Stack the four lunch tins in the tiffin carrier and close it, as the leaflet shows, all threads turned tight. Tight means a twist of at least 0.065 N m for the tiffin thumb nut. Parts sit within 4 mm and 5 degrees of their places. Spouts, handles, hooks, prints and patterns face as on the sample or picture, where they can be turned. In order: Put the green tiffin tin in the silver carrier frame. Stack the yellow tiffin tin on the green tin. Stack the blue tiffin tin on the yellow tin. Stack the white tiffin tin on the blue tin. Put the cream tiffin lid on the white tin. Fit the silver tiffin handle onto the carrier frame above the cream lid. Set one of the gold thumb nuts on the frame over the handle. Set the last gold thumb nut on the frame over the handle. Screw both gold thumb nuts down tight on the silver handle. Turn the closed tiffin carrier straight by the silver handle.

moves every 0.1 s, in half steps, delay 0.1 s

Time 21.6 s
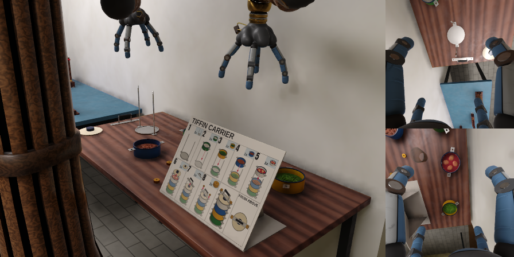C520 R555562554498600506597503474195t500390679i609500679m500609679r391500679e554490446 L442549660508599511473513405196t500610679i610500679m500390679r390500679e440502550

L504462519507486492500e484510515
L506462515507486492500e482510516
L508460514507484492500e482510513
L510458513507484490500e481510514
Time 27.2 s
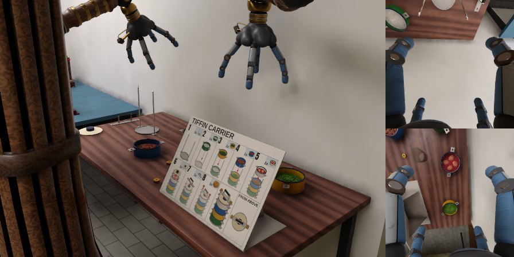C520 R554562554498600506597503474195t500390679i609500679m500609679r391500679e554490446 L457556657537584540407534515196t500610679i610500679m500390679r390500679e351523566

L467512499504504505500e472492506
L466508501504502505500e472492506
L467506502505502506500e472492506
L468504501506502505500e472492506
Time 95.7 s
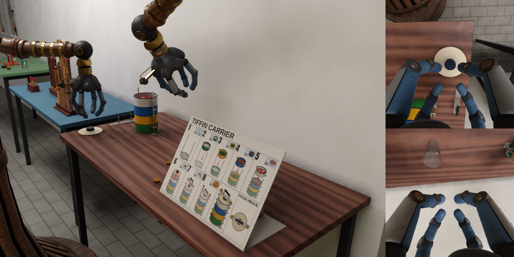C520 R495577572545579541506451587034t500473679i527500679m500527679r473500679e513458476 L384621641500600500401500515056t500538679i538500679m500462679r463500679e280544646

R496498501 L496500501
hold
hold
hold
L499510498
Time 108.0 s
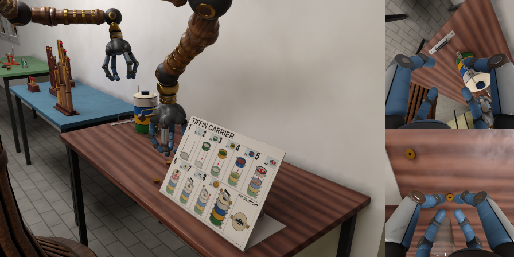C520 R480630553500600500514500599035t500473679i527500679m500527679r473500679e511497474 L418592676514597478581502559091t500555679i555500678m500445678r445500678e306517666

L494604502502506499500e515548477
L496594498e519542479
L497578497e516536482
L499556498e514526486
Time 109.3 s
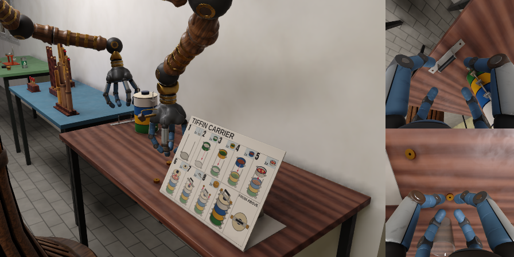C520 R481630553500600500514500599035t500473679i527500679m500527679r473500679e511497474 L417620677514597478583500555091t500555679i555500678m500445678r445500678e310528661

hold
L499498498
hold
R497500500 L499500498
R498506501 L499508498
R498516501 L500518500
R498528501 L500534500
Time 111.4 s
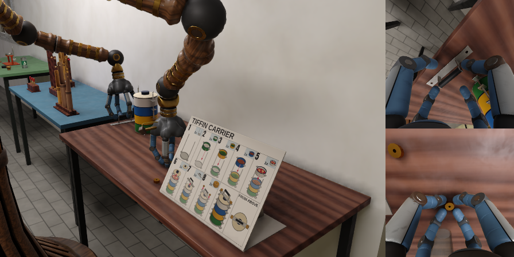C520 R481642553500600500514500599025t500477679i522500679m500522679r477500679e507510473 L418635677514597478583500555071t500544679i545500679m500454678r454500679e315534657

Rt500504500i495500500m500495500r504500500 Lt500489500i489500500m500511500r511500500
Rt500504500i495500500m500495500r505500500 Lt500501500i489500500m500498500r511500500
Rt500502500i499500500m500495500r505500500 Lt500496498i496500498m500507497r504500498
Rt500507496i489500494m500489494r511500494 Lt500487494i487500493m501520492r513500493
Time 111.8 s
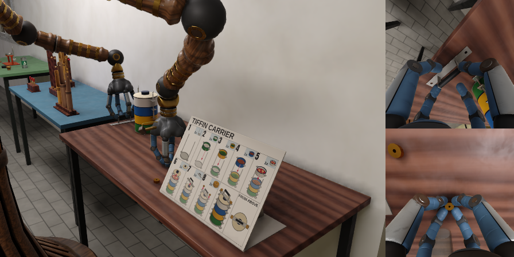C520 R481641553500600501514499599019t500480679i519500680m500519680r481500680e507510473 L417635677514597478583500555067t500542679i534500678m500456679r466500678e315534657

Rt500515491i477500486m500478486r521501486 Lt500478490i478500487m500531486r522500487
Rt500521486i469500478m500470478r529501479 Lt500477489i478500488m500533485r522500488
Rm500471480 Lt500476490i486500493m500534485r514500493
Rt500519488i471499480r528501481 Li496500499r504500499
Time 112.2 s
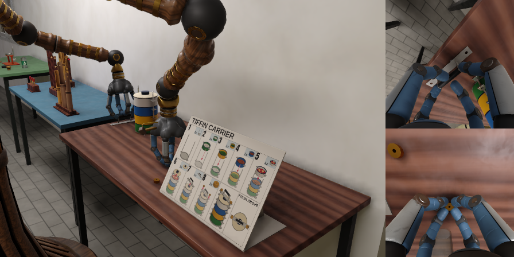C520 R481642553500600500514500599014t500482678i517501678m499516678r483499677e507510473 L418635677514597478583500555063t500540678i513500666m500457678r486500666e315534657

Rm501472481
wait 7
Ri472498481m502472481r528502481 Li499500499
R499498498
R499488498
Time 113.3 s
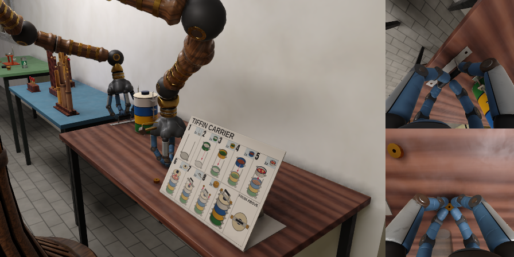C520 R481642553500600500514500599014t500482677i517500678m499516678r483499677e507510473 L418635677514597478583500555063t500539679i512500666m500457679r488500666e314534657

R499474498 L499496498
R498458501 L499486498
R497448500 L497474500
R499452498 L497458500
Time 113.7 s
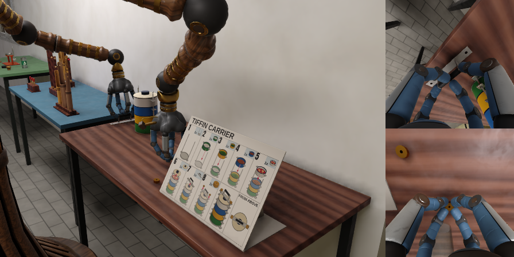C520 R481635553500600501514499599014t500482677i517500678m500516678r483499677e508507472 L418633677514597478583500555063t500539679i512500666m500457679r488500666e314534657

R497466500 L497446500e494476515
R497482500 L499452498e496476514
L497466500e499484508
L497482500i498499499
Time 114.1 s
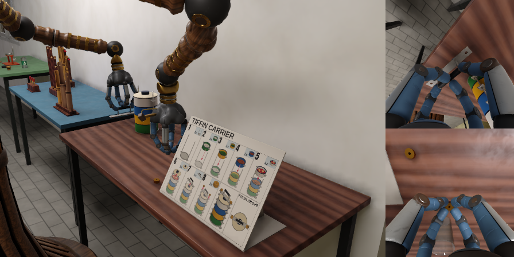C520 R481629553500600500514500599014t500482677i517500678m500516678r483499677e509502470 L418623677514597479583500555063t500539679i512500666m500457679r488500666e311529660

hold
hold
Ri472497481m503472480r528503481
L499496498
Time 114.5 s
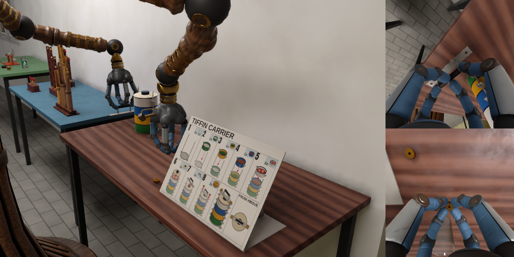C520 R481630553500600500514500599014t500482678i517500678m500516678r483500677e509502470 L418623677514597478583500555063t500539679i512499666m499457679r488500666e311529660

L499486498
L499472498
Ri471499481m501472481r527501482 L497448500
L497428497
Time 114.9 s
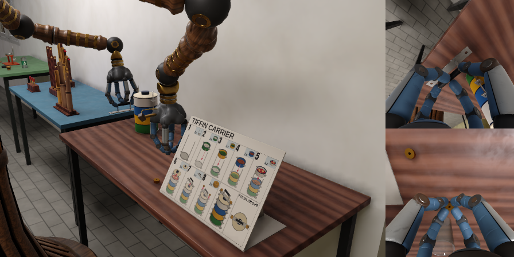C520 R481630553500600500514500599014t500482678i517499678m501516678r483500677e509502470 L418617677514597479583500555063t500539679i512499666m499457679r488500666e310527661

L498410494500498500500e488460520
L497398490500492500500e488454523
L496396480500484503500e485456520
L495404468501478504500
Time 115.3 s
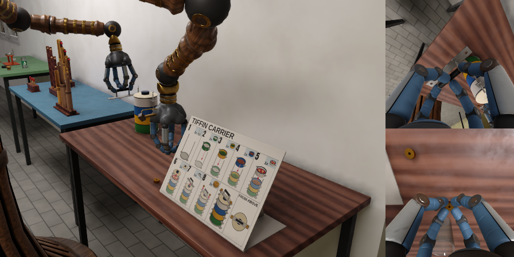C520 R481630553500600500514500599014t500482678i517499678m501516678r483500677e509502470 L417598675515597480581500559063t500539679i512499666m499457679r488500666e306520665

L494424458501472504500
L495448453501468504500
Rm500472481r527500482 L495472450501466504500
L496486451500464503500
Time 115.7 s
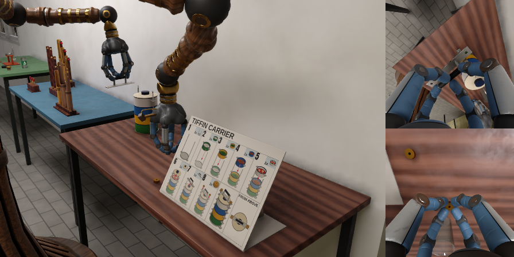C520 R481629553500600500514500599014t500482678i517499678m501516678r483500677e509502470 L417584666516598485565501576063t500539679i512499666m499457679r488500666e301515667

L497492456500464503500
L500492459501464504500t500478490i497499498m502534485e506506498
L504492461503466503500e509506498
L508492462501466502500e513510497
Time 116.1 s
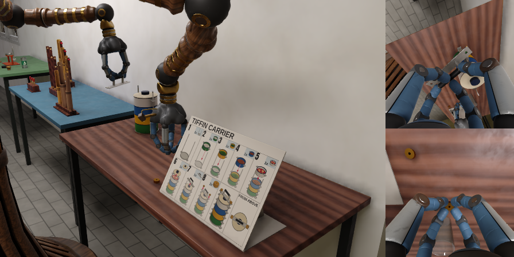C520 R481629553500600500514500599014t500482678i517500678m500516678r483499677e509502470 L417582657517598491542501591063t500539679i512499666m500457679r488500666e300517666

L509492467500466500500
L513492471500464500500
L518492475501464502500
L523492478502466499500
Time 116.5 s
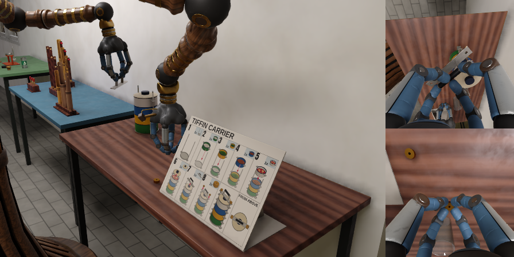C520 R481629553500600500514500599014t500482678i517500678m500516678r483499677e509502470 L420581650518598497513500599063t500539679i512499666m500457679r488500666e304520664

L527492483502466499500
L533492486502464499500
L537492488500464497500
L541492490502466496500
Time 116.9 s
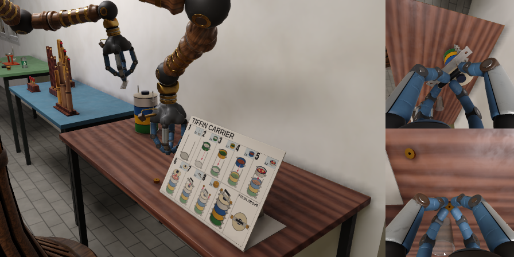C520 R481630553500600500514500599014t500482678i517500678m500516678r483499677e509502470 L428579647519598503485500599063t500539679i512499666m500457679r488500666e313523663

L545492494502466496500
L547492495502464496500
L549492496502464496500e555502491
L551492496502466493500e554500489
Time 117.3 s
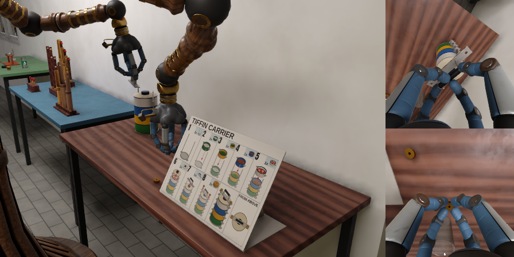C520 R481630553500600500514500599014t500482678i517500678m500516678r483499677e509502470 L437578646519598509462499593063t500539679i512499666m500457679r488500666e321525661

L546494499502470493500
L537498498501474494500
L524508498502482496500
L512514498500490497500
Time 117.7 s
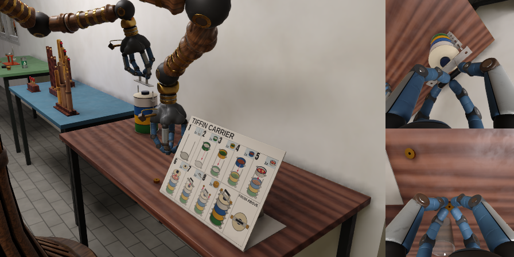C520 R481630553500600500514500599014t500482678i517500678m500516678r483499677e509502470 L447578646520597514443500582063t500539679i512499666m500457679r488500666e331525659

L503508500i496499497m501534485
L497500500502500499500
hold
hold
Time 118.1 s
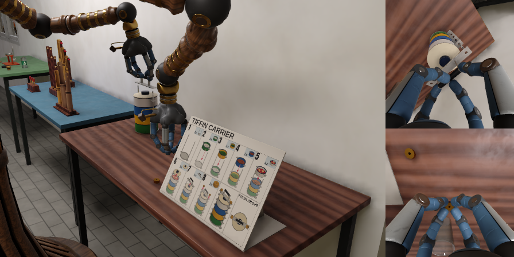C520 R481630553500600500514500599014t500482678i517500678m500516678r483499677e509502470 L449580646520597515441500580063t500539679i511499666m499457679r488500666e333527658

L496506501500500497500
L494512499
L494516499
Rt501519488i471500480r527500482 L496516501502500499500
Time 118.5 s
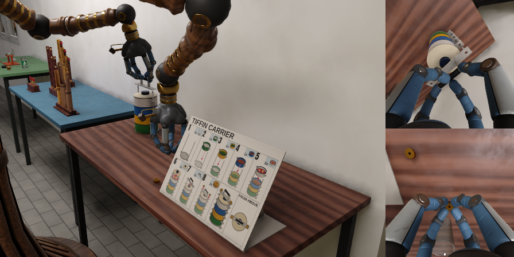C520 R481630553500600500514500599014t500482678i517500678m500516678r483499677e509502470 L448582646522597515441501580063t500539679i511499666m499457679r488500666e332528657

L497514500
L497510497
L496506498
hold
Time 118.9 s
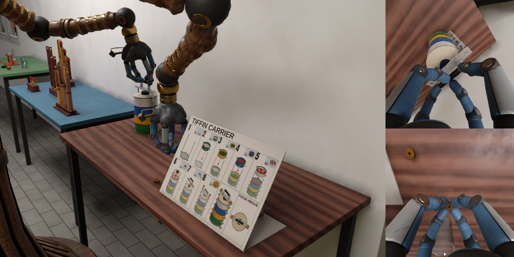C520 R481630553500600500514500599014t500482677i517500678m500516678r483499677e509502470 L448585646522596515441501580063t500539679i511499666m499457679r488500666e331530656

hold
hold
L499502498
Ri471498480m502473481r527502482 L500506500
L498508501502498499500
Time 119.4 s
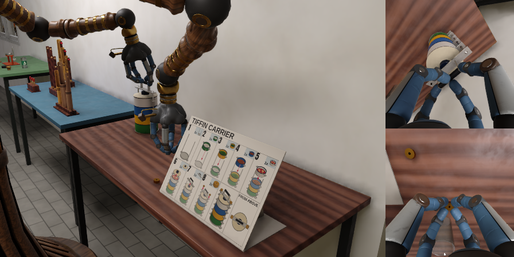C520 R481630553500600500514500599014t500482677i517500678m500516678r483499677e509502470 L448586646522596515441501580063t500539679i511499666m499457679r488500666e331530656

L497508500
hold
hold
hold
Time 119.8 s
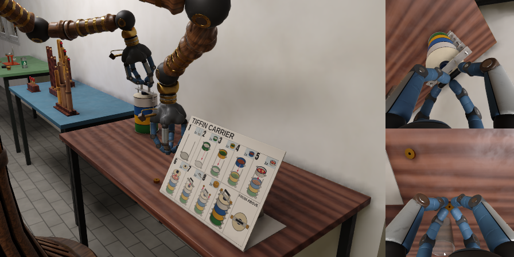C520 R481630553500600500514500599014t500482677i517500678m500516677r483499677e509502470 L448587646522596516440500580065t500540679i511499666m499457679r488500666e331531656

Lt500489496i498500499m501518494
Lt500500501i499500500m500501500
L497502500t500501500i501500500m500499500r499500500
Lt500501499i502500500m500499500r498500500
Lt500502499i503500500m500498499r497500500
Lt500502500i504500501m500498500r496500501
Lt500509500i521500507m500492500r480500507
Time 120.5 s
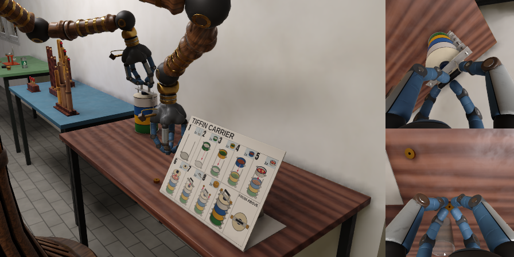C520 R481630553500600500514500599014t500482677i517500678m500516677r483499677e509502470 L448588646522596516440500580069t500542679i513499666m499454679r486500666e331531656

L497498500t500512500i531500511m500488500r469500510
Lt500509500i530501510m501491500r470500509
Lt500503500i521501506m501497500r479500506
Li512501503m500502500r488500503
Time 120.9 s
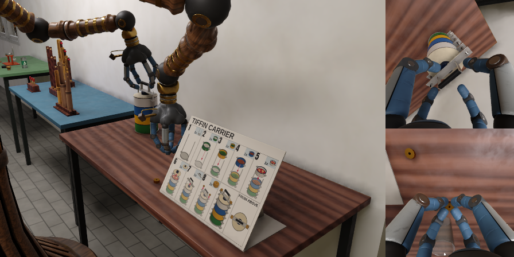C520 R481630553500600500514500599014t500482677i517500678m500516677r483499677e509502470 L448588646522596516440500580090t500553679i546500677m500444679r454500677e331531656

Lm500503500
L497494500i504500501
L497486500r498500500
L497474500
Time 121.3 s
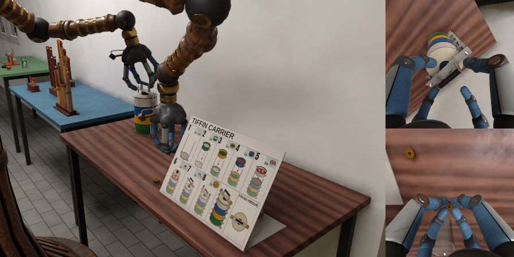C520 R481630553500600500514500599014t500482677i517500678m500516677r483499677e509502470 L448587646522596516440500580087t500553679i552500679m500447679r448500679e331531656

L497462500
L497452500e510474512
L497450500e511472514
L497456500
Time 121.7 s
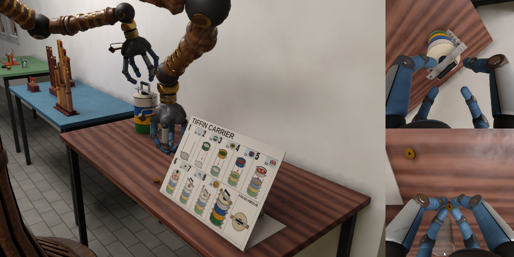C520 R481630553500600500514500599014t500482677i517500678m500516677r483499677e509502470 L448577646522596516440500580087t500553679i553500679m500447679r447500679e332526658

L497468500
L497480500
hold
Rt501520488i471497481m502473482 L497496500
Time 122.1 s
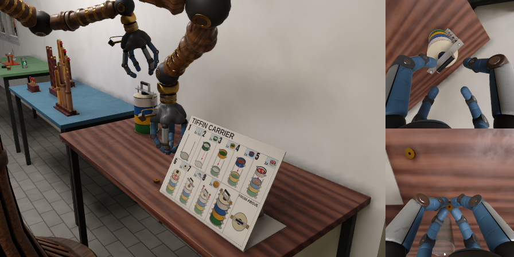C520 R481630553500600500514500599014t500482677i517500678m500516677r483499677e509502470 L448573646522596516440500580087t500553679i553500679m500447679r447500679e333524659

L497498500
hold
R498490501 L491500502502500499500t500495500i495500500m500505500r504500500
R497480503 L478498505505500496500
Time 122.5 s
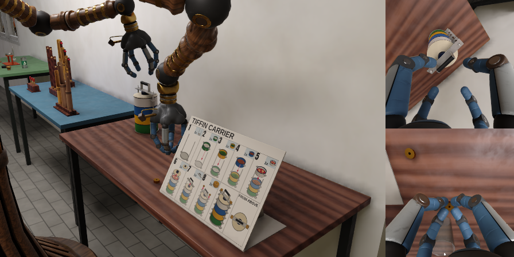C520 R481629553500600500514500599014t500482678i517499678m501516677r483500677e509502470 L448573646522596516440500580087t500553679i553500679m500447679r447500679e333524659

R494464508t501520487i471499480r526500483e507476512 L459498510508500491500t500495500i495500500m500505500r504500500
R488446520 L439500517513500487500t500495500i495500500m500505500r504500500
R482436541499498498500 L421500524517498483500t500495500i495500500m500505500r504500500
R473436561499496498500 L404502528522498479500t500495500i495500500m500505500r504500500
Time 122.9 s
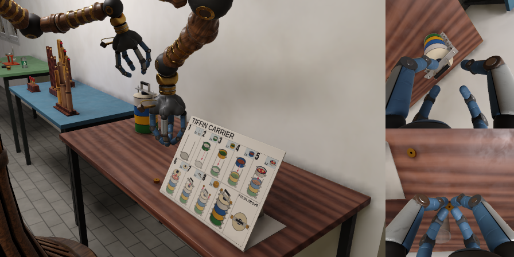C520 R480620556500600500514500599014t500482678i517499678m501516677r483499677e511497471 L439573650529593524440498580073t500546679i546500679m500453679r452500678e322527660

R469442575500494500500 L398500530523500481500t500495500i495500500m500505500r504500500e363522488
R465448583 L398500530521500485500t500495500i495500500m500505500r504500500e367512483
R465450586500496500500 L398500530518498488500t500495500i495500500m500505500r504500500e372506476
R465452586500496500500e501486592 L398502530516496492500t500495500i495500500m500505500r504500500
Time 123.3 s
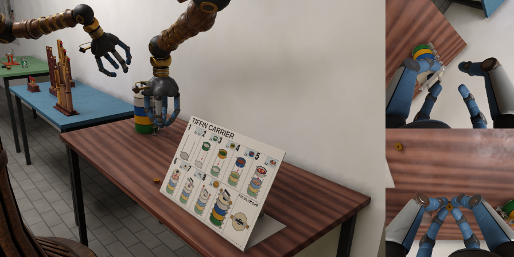C520 R472607576500600500510500599014t500482678i517500678m501516678r483499677e513493490 L414572658542581540438493578059t500538679i540500679m500460679r457500678e285533655

R464452585500496500500 L397500533516496497500t500495500i495500500m500505500r504500500
R464450585500496500500 L399500532513496503500t500495500i495500500m500505500r504500500
R466452585500494500500t501520487m501473482 L399500532508496509500t500495500i495500500m500505500r504500500
R466452585t501520487e486482587 L401498530506496513500t500495500i495500500m500505500r504500500
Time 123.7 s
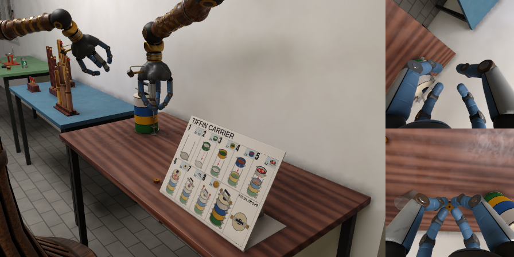C520 R465598592500600500508500600014t500482678i517500678m501516678r483499677e512491505 L395573664542577549436486576049t500533679i535500679m500465679r461500678e266531650

R466452585502496499500t501520487 L402500532504496515500t500495500i495500500m500505500r504500500
R466450585503496500500t501520487 L402500532504494515500t500495500i495500500m500505500r504500500
R465452583501496502500t501520487 L402498532503494516500t500495500i495500500m500505500r504500500
R465452583500494500500t501520487e471484584 L402496532500494516500t500495500i495500500m500505500r504500500
